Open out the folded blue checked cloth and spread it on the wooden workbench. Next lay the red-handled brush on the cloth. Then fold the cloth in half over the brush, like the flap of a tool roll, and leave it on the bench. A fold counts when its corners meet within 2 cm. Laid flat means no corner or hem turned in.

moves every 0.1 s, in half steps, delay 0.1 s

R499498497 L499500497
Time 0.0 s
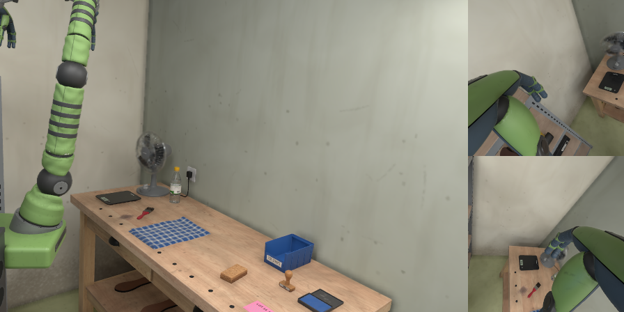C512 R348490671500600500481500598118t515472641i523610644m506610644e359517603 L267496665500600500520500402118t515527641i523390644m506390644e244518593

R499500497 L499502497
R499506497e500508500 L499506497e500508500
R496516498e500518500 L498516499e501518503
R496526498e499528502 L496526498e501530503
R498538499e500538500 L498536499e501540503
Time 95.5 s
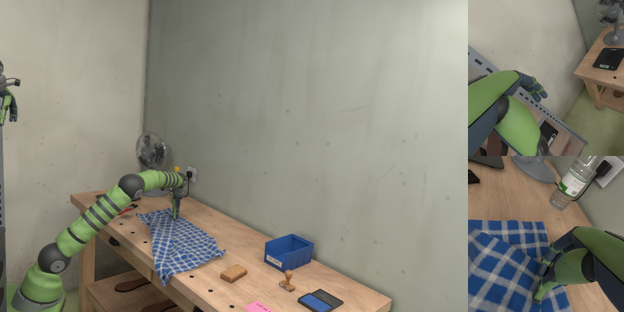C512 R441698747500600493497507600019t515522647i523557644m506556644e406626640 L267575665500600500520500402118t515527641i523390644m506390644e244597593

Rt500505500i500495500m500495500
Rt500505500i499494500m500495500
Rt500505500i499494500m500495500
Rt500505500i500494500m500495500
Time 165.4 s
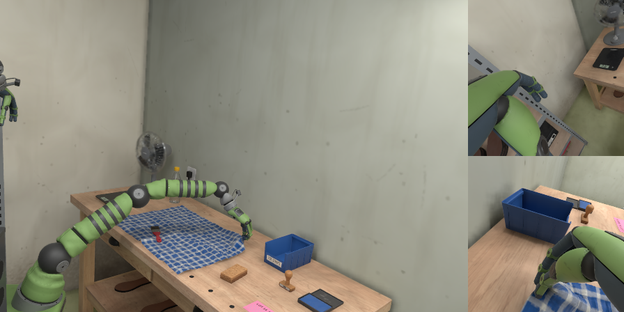C512 R533687681523595522568501426001t514529646i523542644m506547643e410641656 L267575665500600500520500402118t515527641i523390644m506390644e244597593

R477478479501500498500
R455460458503500497500
R429438438506498496500
R415430425509498495500
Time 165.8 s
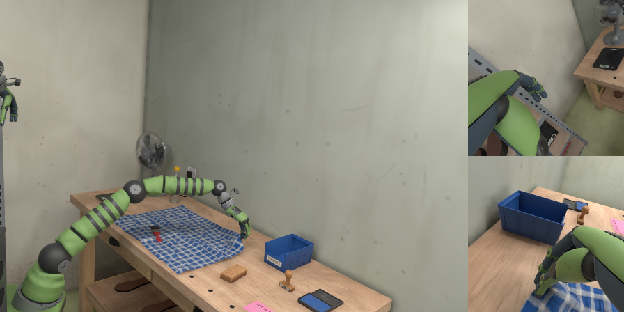C512 R527682676525594524568501426001t514529646i523542644m506547643e403631654 L267575665500600499520500402118t515527641i523390644m506390644e244597593

R408428420509498495500
R409430418509500495500e411384389
R420442428506500496500e435406371
R433456438505500498500e460426358
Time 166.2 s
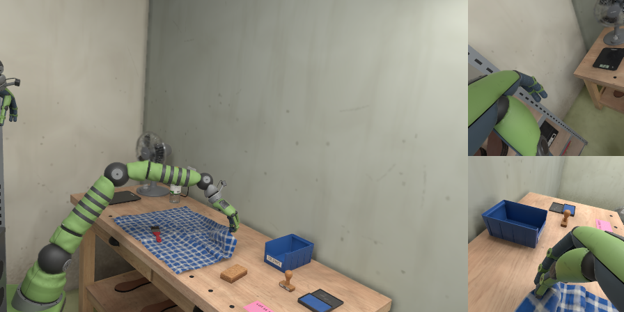C512 R513670664528592528568502427001t514529646i523542644m506547643e387611638 L267575665500600499520500402118t515527641i523390644m506390644e244597593

R442468448503498497500e484448342
R445474452503498497500e505468321
R442484448505498498500e513486307
R437486444506500496500e507498315
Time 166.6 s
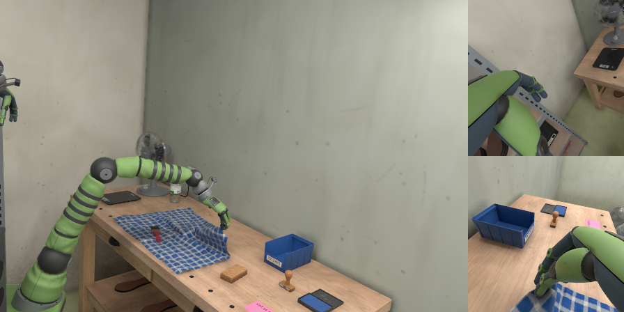C512 R504666656528591531569503427001t514529646i523542644m506547643e386605609 L267575665500600499520500402118t515527641i523390644m506390644e244597593

R432486437507500494500
R420500429507500494500
R408518420507498494500
R400538414507498494500
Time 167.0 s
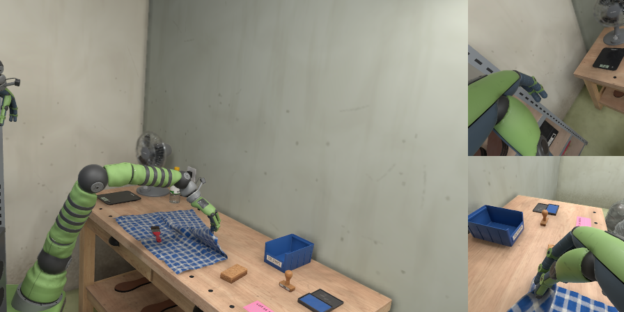C512 R492666645531588535569504428001t514529646i523542644m506547643e383606582 L267575665500600499520500402118t515527641i523390644m506390644e244597593

R398550413508498492500e437524361
R399558416507498494500e434528372
R401564417509498495500
R403564418509498495500
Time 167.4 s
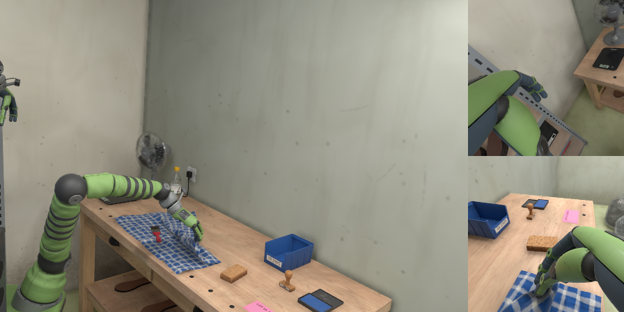C512 R476675631535585539570504428001t514529646i523542644m506547643e372610560 L267575665500600500520500402118t515527641i523390644m506390644e244597593

R404566416509500495500
R408564422509498495500e417542406
R416564428506500496500e424542419
R435560445
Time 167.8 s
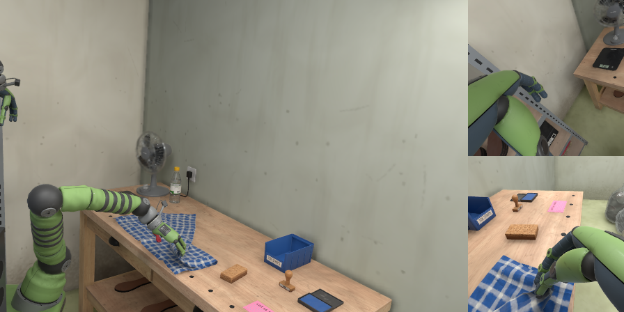C512 R461686619537582543570505429001t514529646i523542644m506547643e358616544 L267575664500600500520500402118t515527641i523390644m506390644e244597593

R452554461503500499500
R468546473
R478540481
R486526487
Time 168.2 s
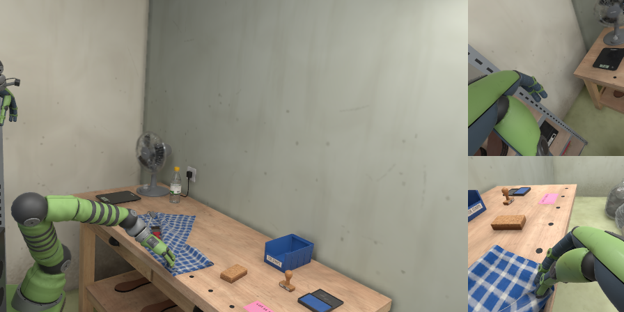C512 R454694613538581544570506429001t514529646i523542644m506547643e353619539 L267575664500600500520500402118t515527641i523390644m506390644e244597593

R492514494
hold
hold
hold
hold
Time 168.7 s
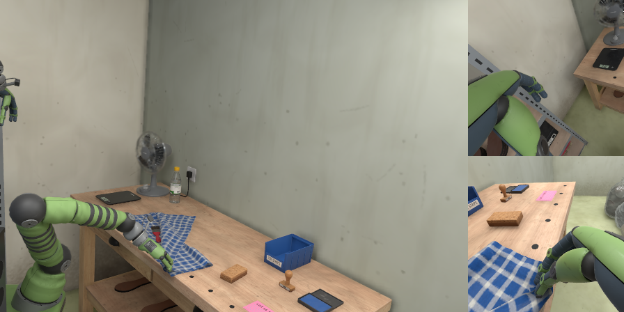C512 R454696612538581544570506429000t514529646i523542644m506547643e353619539 L267575664500600500520500402118t515527641i523390644m506390644e244597593

hold
hold
R499500502
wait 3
Rt502519499
Rt502511500i499498497m500501499
Rt501496501i501514500m501513500
Rt501485500i501520500m500517500
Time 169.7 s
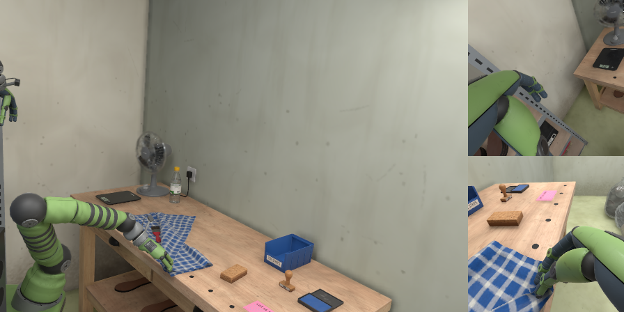C512 R454696613538581544570506429002t514530646i523545644m506549644e353619539 L267575664500600500520500402118t515527641i523390644m506390644e244597593

Rt501481499i500518499m500514500
Rt500483499i500515500m500510501
Rt500490499i500508500
Rt500497500
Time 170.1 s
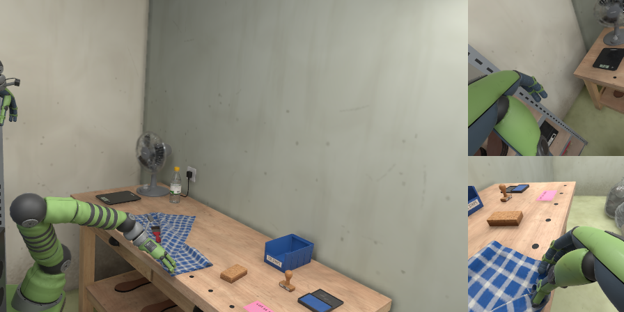C512 R454696613538581544570506429039t515512646i523567643m506566644e353619539 L267575664500600500520500402118t515527641i523390644m506390644e244597593

Rt500502500
Ri499499500m500499499
R498494499498498499500t500507501i499496499m500497499
R494468493495486498500t500509501i499493499m500496499
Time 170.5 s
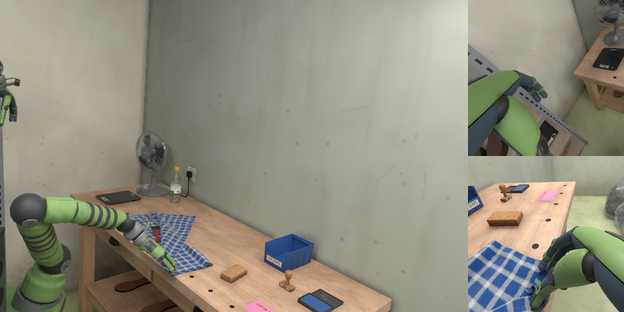C512 R454696613538581544570506429040t515513646i523568643m506567643e353619539 L267575664500600500520500402118t515527641i523390644m506390644e244597593

R489440491491474496500t500506501i500496500
R489422500489462495500t500496499i501504501m500504501
R495422517486456496500e484536462
R508436547485454495500e524522480
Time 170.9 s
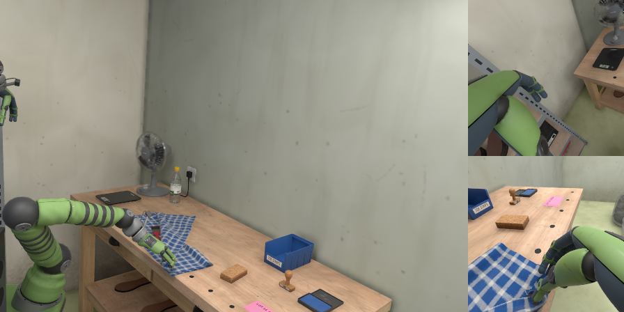C512 R452688612533583545580501440035t515516647i523566643m506566643e347624533 L267575664500600500520500402118t515527641i523390644m506390644e244597593

R518452573485454495500e557506499
R522466593485454494500
R525474603485452494500
R523480606485452494500
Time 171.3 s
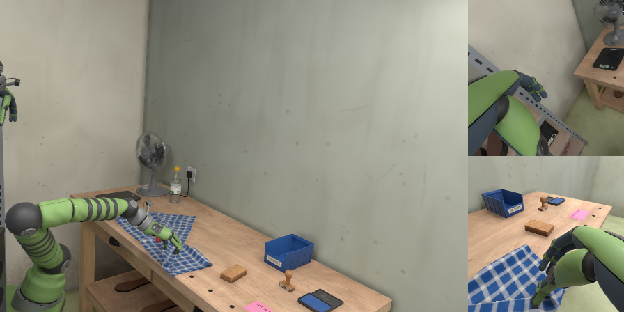C512 R454680623523586545593495463039t515514646i523569644m506569644e357624535 L267575664500600500520500402118t515527641i523390644m506390644e244597593

R522484608485452494500e589490535
R520490609487454494500e590492540
R517494610487454494500e589494546
R512500612485454494500e587492551
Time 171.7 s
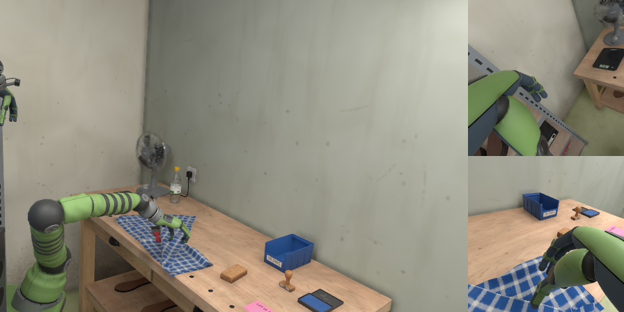C512 R458678641514590542599490490039t515514646i523569644m506569644e372622541 L267575664500600500520500402118t515527641i523390644m506390644e244597593

R509504613485452494500
R507508612485452494500
R507508612485452494500
R507510612487454494500e579500570
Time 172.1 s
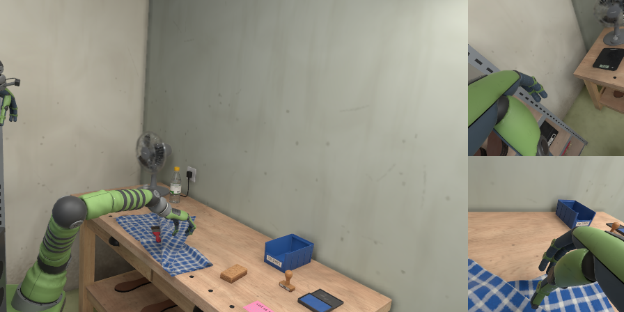C512 R459679659505593537598487518039t515514646i523569644m506569644e386621551 L267575665500600500520500402118t515527641i523390644m506390644e244597593

R507508612487454494500e580504572
R505508612487454494500e580510577
R504508614486454492500e580512581
R504510614486454492500
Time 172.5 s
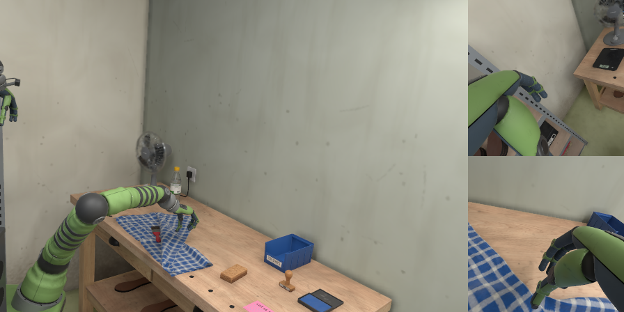C512 R460681677499595530589487544039t515514646i523569644m506569644e400622564 L267575665500600500520500402118t515527641i523390644m506390644e244597593

R504510614485454494500
R504510614485452494500
R507508612485452494500e580542596
R506508614487452494500e581552599
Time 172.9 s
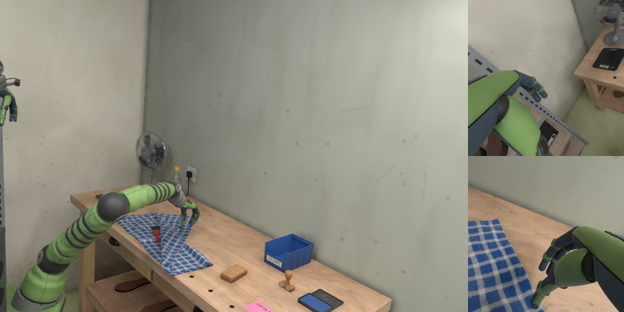C512 R462683696496598520573489567039t515514646i523569644m506569644e412626579 L267575665500600500520500402118t515527641i523390644m506390644e244597593

R504508614487454494500e578560605
R502510615487454494500e571564612
R502510615486454492500e565570620
R502510615485452494500e554574629
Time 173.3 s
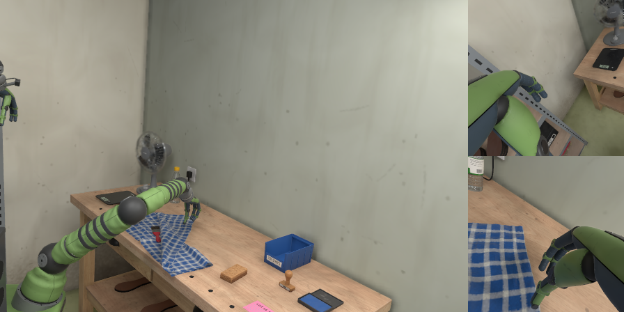C512 R463685714494599511553494585039t515514646i523569644m506569644e425636597 L267575665500600500520500402118t515527641i523390644m506390644e244597593

R502510615485452494500e543576639
R502510615485452494500e530576651
R502510615485454494500
R501510612488454493500
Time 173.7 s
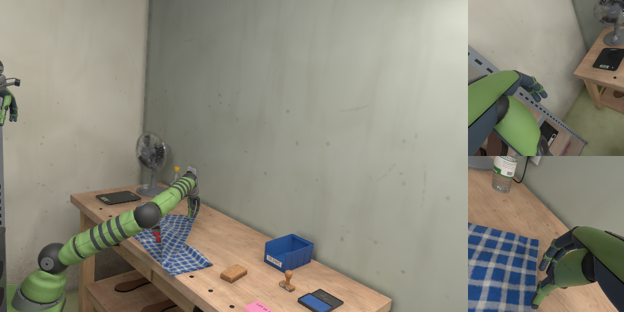C512 R464687732496600501528500596039t515514646i523569644m506569644e431649621 L267575665500600500520500402118t515527641i523390644m506390644e244597593

R499510600487458494500
R498506569492470494500
R497502536
hold
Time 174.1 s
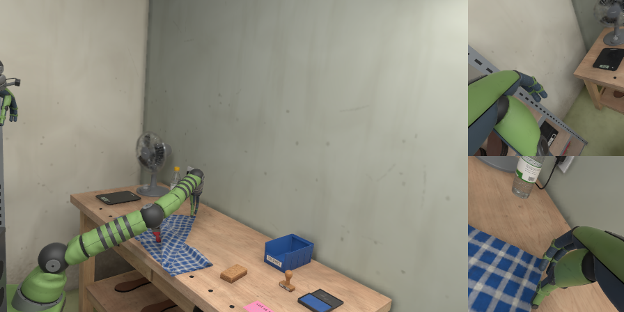C512 R465689747499600493507507600039t515514646i523569644m506569644e428657643 L267575665500600500520500402118t515527641i523390644m506390644e244597593

hold
hold
hold
hold
hold
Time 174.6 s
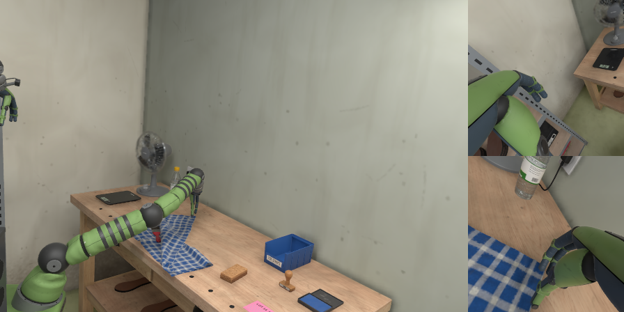C512 R465689748500600493506507600039t515514646i523569644m506569644e428657643 L267575665500600500520500402118t515527641i523390644m506390644e244597593

R498494495
hold
hold
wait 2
R498514499
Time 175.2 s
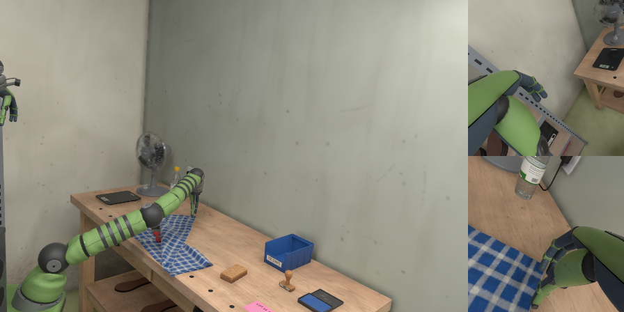C512 R465689747500600494506506600039t515514646i523569644m506569644e428656642 L267575665500600499520500402118t515527641i523390644m506390644e244597593

R496530500
R496542500
R496538500
R496532498
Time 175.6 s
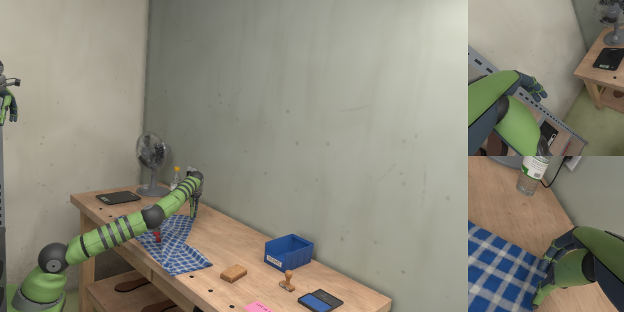C512 R464695748500600493506507600039t515514646i523569644m506569644e429658641 L267575665500600499520500402118t515527641i523390644m506390644e244597593

R498526499499500502500
R498516499
hold
hold
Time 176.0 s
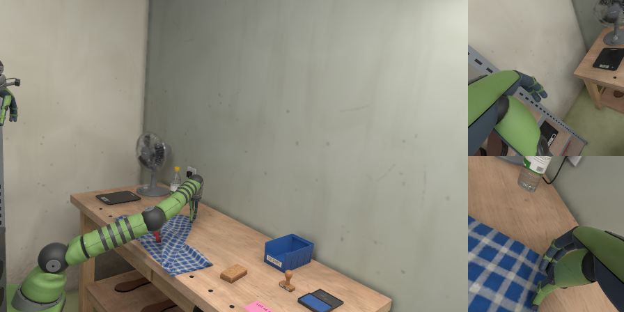C512 R464698748499600494506507600039t515514646i523568643m506568643e430660640 L267575665500600500520500402118t515527641i523390644m506390644e244597593

Rt500503500i500498501m500498500
Rt500505500i500496500m500495500
hold
Rt500505500i500496500m500495500
Rt500505500i500496501m500496500
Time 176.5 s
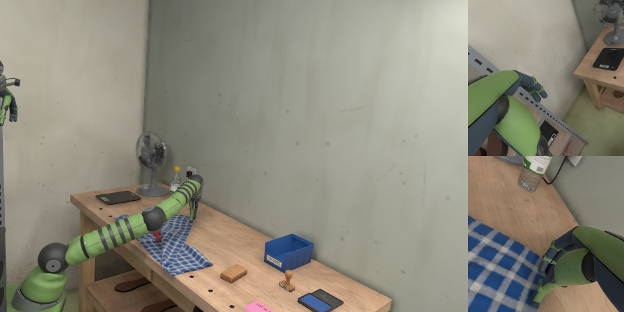C512 R464698748499600493506507600030t515518647i523564643m506563643e430660641 L267575665500600500520500402118t515527641i523390644m506390644e244597593

Rt500505500m500496500
Rt500505500i500496500m500496500
Rt500505500i500495500m500496500
Rt500505500m500496500
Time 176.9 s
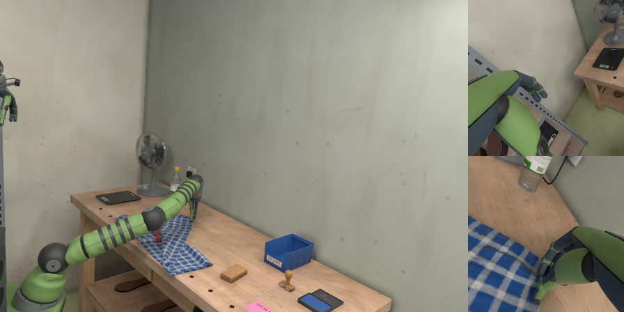C512 R464698748499600493506507600021t515522647i523558643m506557643e430660641 L267575665500600500520500402118t515527641i523390644m506390644e244597593

Rt500505500i500496500m500496500
Rt500505500i500496500m500496500
Rt500505500i500496500m500495500
Rt500505500i500496500m500495500
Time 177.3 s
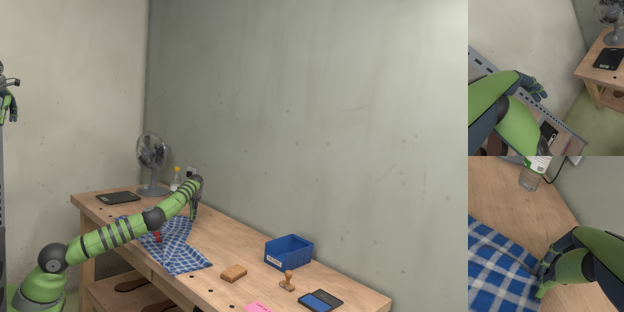C512 R464698748499600493506507600013t515525646i523553644m506552643e430660641 L267575665500600500520500402118t515527641i523390644m506390644e244597593

Rt500505500i500495500m500495500
Rt500501500i500495500m500495500
Ri500495500m500495500
Ri500495500m500495500
